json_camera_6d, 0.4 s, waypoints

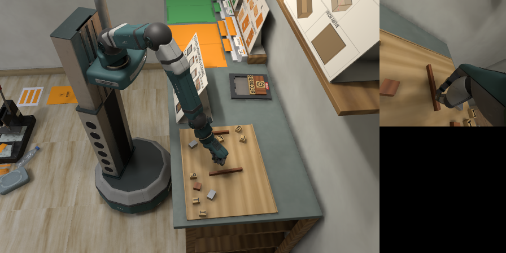R 124 158 1291, -3 67 74, 80 46 -38, 0, tips 14 37 123, 18 50 125, 6 43 70. Base. Camera 1172, 0 -63 -77
{"arm": {"position": [0.124, 0.158, 1.291], "rotation": [0.600, -0.580, 0.551, 0.799, 0.463, -0.383], "gripper": 0.000, "thumb": [0.014, 0.037, 0.123], "index": [0.018, 0.050, 0.125], "middle": [0.006, 0.043, 0.070]}, "base": [0.000, 0.000, 0.000]}

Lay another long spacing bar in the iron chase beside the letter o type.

{"arm": {"position": [0.138, 0.169, 1.289], "rotation": [0.853, -0.518, 0.061, 0.457, 0.685, -0.567], "gripper": 0.017, "thumb": [0.014, 0.025, 0.124], "index": [0.015, 0.070, 0.127], "middle": [0.007, 0.043, 0.075]}, "base": [0.000, 0.000, 0.000]}
